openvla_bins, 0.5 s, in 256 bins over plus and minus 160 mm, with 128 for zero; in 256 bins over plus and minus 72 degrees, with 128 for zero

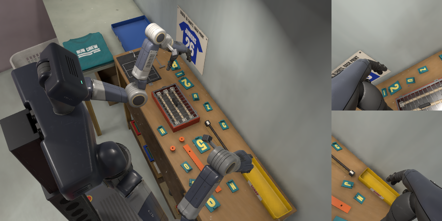R 253 215 1029, -1 60 80, 84 -43 33, 96, tips 15 -12 123, 23 106 124, 6 106 125, -10 40 66, -21 39 59. L 62 -222 1298, 0 60 80, -84 43 -33, 96, tips 15 12 123, 23 -106 124, 6 -106 125, -10 -40 66, -21 -38 60. Base. Camera 1243, 0 -60 -80

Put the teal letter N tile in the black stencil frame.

128 129 128 128 128 128 255 128 128 128 128 128 128 128 128 128 128 128 128 128 128 128 128 129 127 128 128 128 255 128 128 128 128 128 128 128 128 128 128 128 128 128 128 128 143 39 118
